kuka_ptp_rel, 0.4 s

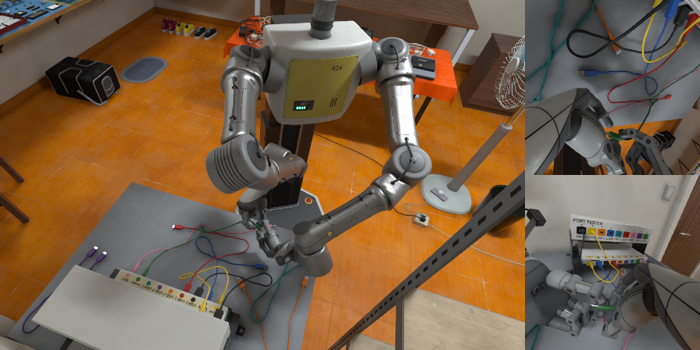R joints 90 33 -127 137 -134 104 32, 407 -255 102, 45 4 -89, 34 -93 13, 0, tips 18 41 122, 22 61 124, 7 49 68, -11 47 60. L joints 76 4 -84 64 133 -69 75, 418 -246 107, -92 -39 0, -7 16 99, 16, tips 16 -28 122, 17 -73 124, 7 -47 80, -11 -43 71. Torso joints 769. Base. Camera 879 -369 923, -63 17 -76, 21 98 4

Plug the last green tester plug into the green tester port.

R: PTP_REL {A1 0.93, A2 0.53, A3 0.40, A4 0.98, A5 0.73, A6 0.13, A7 -0.08}
L: PTP_REL {A1 -0.38, A2 -0.79, A3 2.22, A4 -7.06, A5 -0.45, A6 -5.61, A7 -3.59}
